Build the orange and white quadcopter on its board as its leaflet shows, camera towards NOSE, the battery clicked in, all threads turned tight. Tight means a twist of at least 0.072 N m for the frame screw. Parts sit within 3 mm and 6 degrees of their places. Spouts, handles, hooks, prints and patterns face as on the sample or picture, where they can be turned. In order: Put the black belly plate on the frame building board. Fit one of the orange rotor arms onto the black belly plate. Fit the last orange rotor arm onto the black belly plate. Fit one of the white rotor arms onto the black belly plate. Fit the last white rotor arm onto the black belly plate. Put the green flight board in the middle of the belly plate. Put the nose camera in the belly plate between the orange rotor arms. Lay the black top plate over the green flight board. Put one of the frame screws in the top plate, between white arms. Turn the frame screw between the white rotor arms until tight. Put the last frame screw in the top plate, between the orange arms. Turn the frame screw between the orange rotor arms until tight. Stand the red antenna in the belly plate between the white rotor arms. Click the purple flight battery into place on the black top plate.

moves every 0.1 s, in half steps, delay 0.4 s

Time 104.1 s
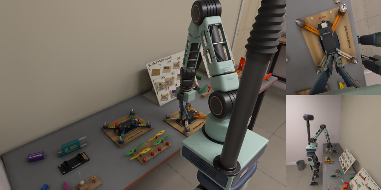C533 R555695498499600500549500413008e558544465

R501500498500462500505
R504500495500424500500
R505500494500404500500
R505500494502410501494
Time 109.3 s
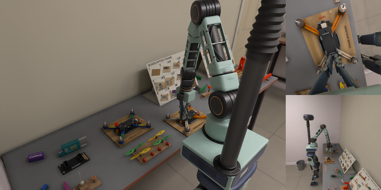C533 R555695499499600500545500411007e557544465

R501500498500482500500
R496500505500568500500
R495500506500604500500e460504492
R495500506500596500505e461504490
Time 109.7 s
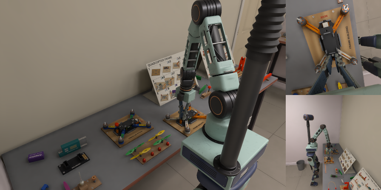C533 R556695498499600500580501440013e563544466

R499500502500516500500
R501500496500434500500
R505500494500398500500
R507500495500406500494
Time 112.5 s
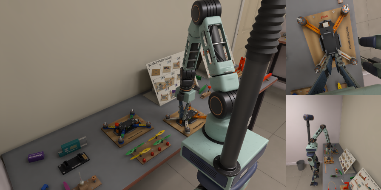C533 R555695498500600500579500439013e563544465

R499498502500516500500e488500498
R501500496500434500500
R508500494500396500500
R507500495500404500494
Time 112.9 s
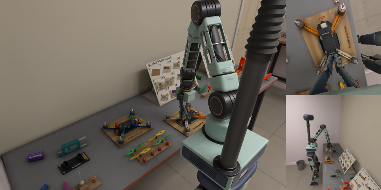C533 R555695499499600500545500411008e557545464

R500500500500484500500
R495500503500568500500
R493500505500604500500e462504492
R495500506500594500505e464504493
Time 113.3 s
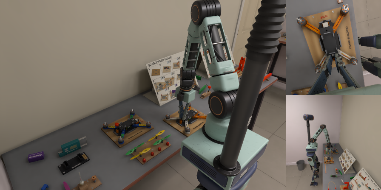C533 R556695498500600500580500440013e563544466

R499500502500516500500e491500498
R501500496500434500500
R506500492500398500500
R507500495502406501494
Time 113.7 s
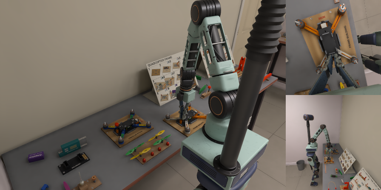C533 R555695499499600500545500411008e557545464

R500500500502484501500
R496500505500566500500
R495500506498602499500
R495500506500594500505e464504493
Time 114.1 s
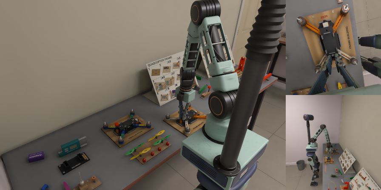C533 R556695498500600500579500439013e563544465

R499500502500518500500e487500497
R502500494500434500500
R508500494500396500500
R507498495500406500494
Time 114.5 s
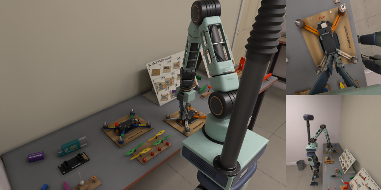C533 R555695499499600500545500411008e557545464

R500500500500484500500
R495500503500566500500
R493500505500602500500e463504495
R495500506500594500505e464504493
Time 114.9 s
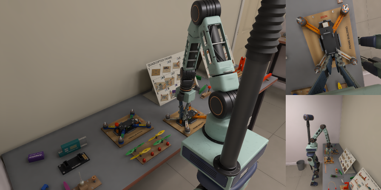C533 R556695498500600500580500439013e563544465

R499500502500518500500e491502498
R501500496500434500500
R507500495500398500500
R507500495502406501494
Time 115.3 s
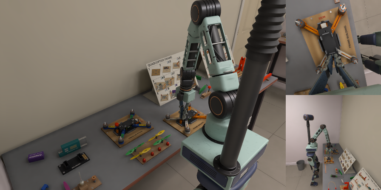C533 R555695498499600500546500411007e557544464

R501500498502482501500
R496500502500566500500
R492500506498604499500e458504494
R495500506500594500505e461506493
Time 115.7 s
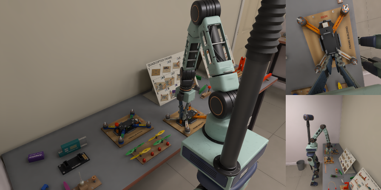C533 R556695498500600500579500439012e563544465

R499500502500516500500
R504500495500434500500
R507500495500398500500
R505500494500404500494
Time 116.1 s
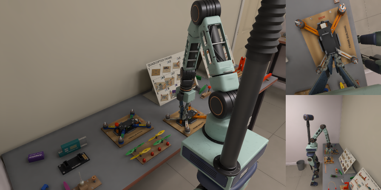C533 R555695499499600500545500411008e557544464

R500500500500482500500
R496500505500566500500
R495500506500604500500e464504493
R495500506500594500505e465504492
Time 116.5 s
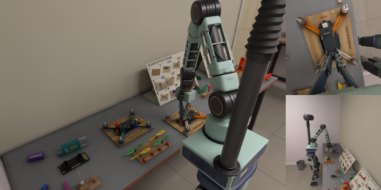C533 R556695498500600500579500439013e562544465

R499500502500516500500e491500498
R504500495500434500500
R505500494500396500500
R505500494502404501494
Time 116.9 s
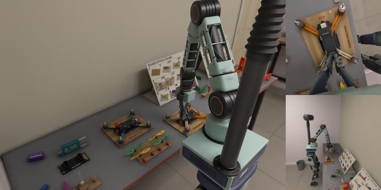C533 R555695499499600500545500411008e557545464

R501500498502484501500
R497500503500566500500
R494500508498602499500
R495500506500596500505e461504493
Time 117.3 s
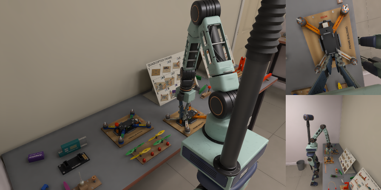C533 R556695498500600500580500440013e563544466

R499500502500516500500
R501500496500434500500
R507500495500398500500
R507498495500406500494
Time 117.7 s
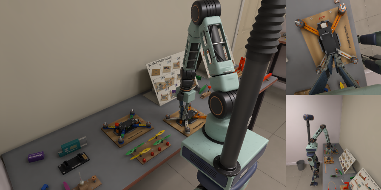C533 R555695499499600500545500411008e557544464

R501498498500482500500
R496500502500566500500
R493502505500602500500e461506493
R495500506500596500505
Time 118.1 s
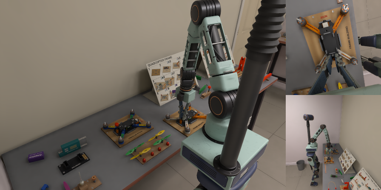C533 R556695498499600500580500439013e563544466

R499500502500516500500
R501502496500434500500
R505502494500398500500
R507500495500406500494
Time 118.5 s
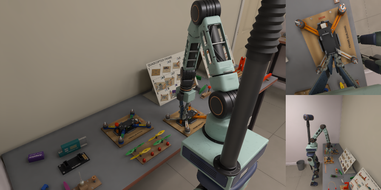C533 R555695499499600500546500411007e557544464

R501500498500482500500
R495500503500564500500
R493500505500594500500e465504494
R495500506500586500500e467504493
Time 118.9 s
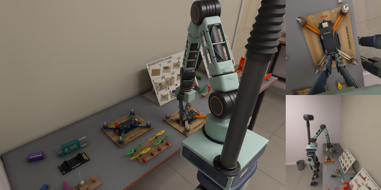C533 R556695498500600500579500439013e563544465

R497500503500552500500e480502496
hold
hold
hold
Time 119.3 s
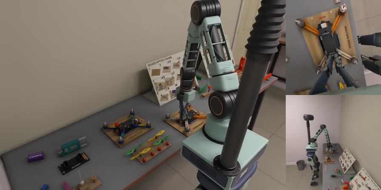C533 R555695498499600500549500413007e557545464

R500500500500484500506
R501500498500468500500
R501500498500452500500
R503500497500440500500
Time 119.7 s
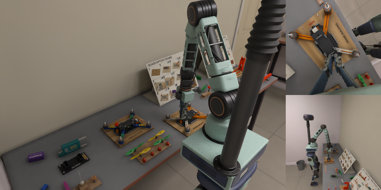C533 R555695499499600500535500406007e556545464

R504500498500446500500
R504500498502464501486
R501500498500480500500
hold
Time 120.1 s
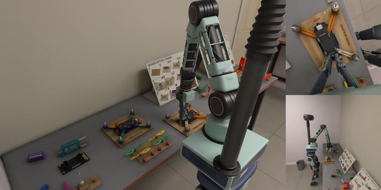C533 R555695498500600500560500420014e560544465

R500500500500500500500
hold
R500500500
hold
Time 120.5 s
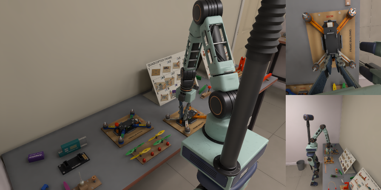C533 R556695498500600500578500437014e561544465

hold
hold
hold
R500500500500502500500
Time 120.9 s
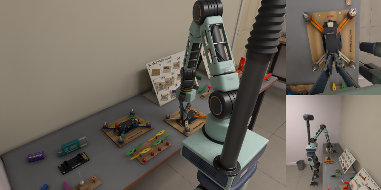C533 R556695498499600500577500437008e562544465

R499500502500518500500
R499500502500534500500
R499500502500540500500
R499500502500538500500
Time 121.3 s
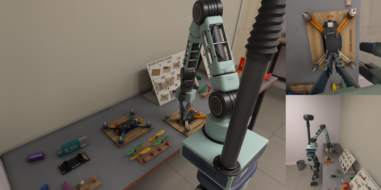C533 R556695498499600500577501437007e562544465

R499500502500522500500
R499500502500508500500
hold
hold
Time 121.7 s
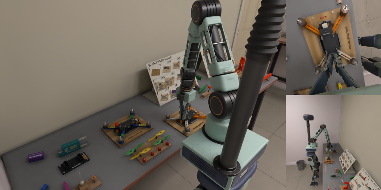C533 R555695498499600500560500420007e559544465

R498500499500486500510
R500500497500466500506
R501500496500434500500e516498500
R504500495500422500491
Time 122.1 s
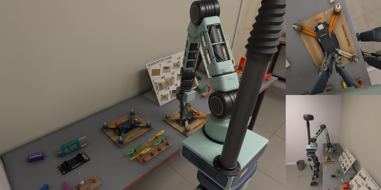C533 R555695499499600500554500416007e559544465

R501500498500486500494
R496498505500566500500
R495500506500602500500
R496500507500594500505
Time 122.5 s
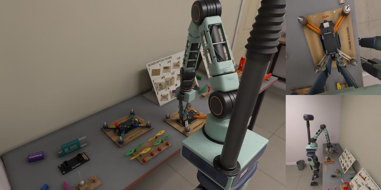C533 R555695498500600500580501440011e562544465

R499498502500518500500e488500498
R501498496500434500500
R506500492500396500500
R507500495500406500494
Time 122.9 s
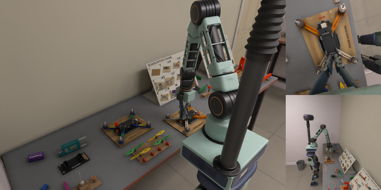C533 R555695499499600500545500411008e557545464

R500500500500482500500
R495500503500564500500
R493500505500594500500e465504494
R496500505500586500500e468504494
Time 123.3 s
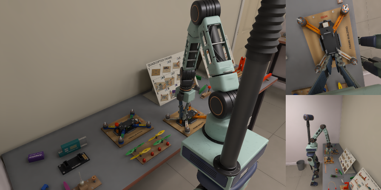C533 R556695498500600500580500440013e563544465

R497500503500550500500
R499504502500518500500
hold
hold
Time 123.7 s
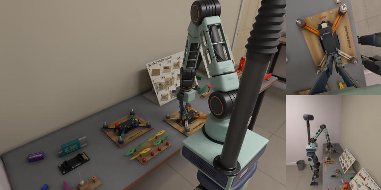C533 R555695499500600500549500413003e557544464

R500500500
hold
hold
hold
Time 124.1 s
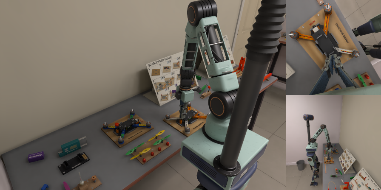C533 R555695499500600500536500407001e556544464

R499500502500500500509
hold
hold
hold
hold
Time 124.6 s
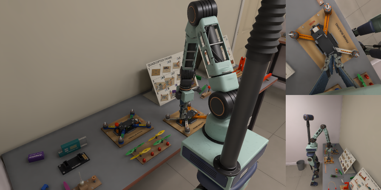C533 R555695499500600500536500407004e556544464

hold
R501502498502484501500
R503504497502466501500
R505504497500446500500
R504502498500432500500
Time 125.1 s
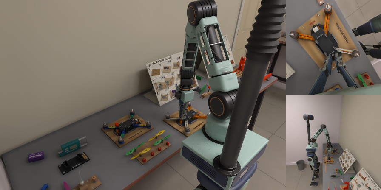C533 R555695499500600500536500407013e556544464

R504500498500440500500
R504500498500458500487
R501500498500476500500
hold
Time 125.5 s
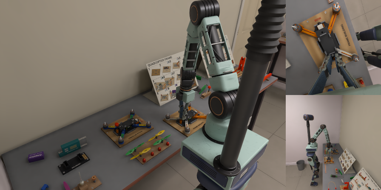C533 R555695498499600500563501422013e561544465

hold
hold
hold
R500500500500504500500
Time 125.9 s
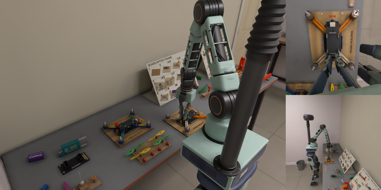C533 R556695498499600500582501443008e563544466

R499500502500516500500
R499500502500532500500
R499500502500538500500
R499500502500540500500
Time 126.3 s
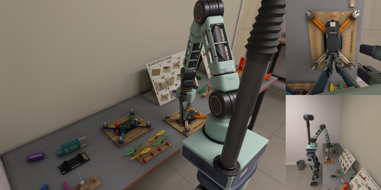C533 R556695498499600500582501442007e563544466

R499500502500540500500
R499500502500536500500
R499500502500522500500
hold
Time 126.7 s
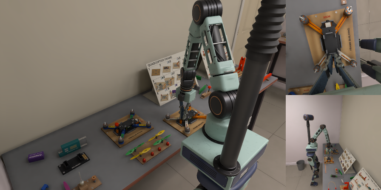C533 R556695498499600500566501425007e561544465

R500500500500502500500
hold
R500500500500500500510
hold
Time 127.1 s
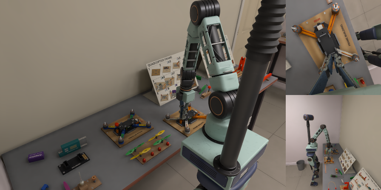C533 R555695499499600500549500413007e559544465

hold
hold
R500498500
R498486499e493492486
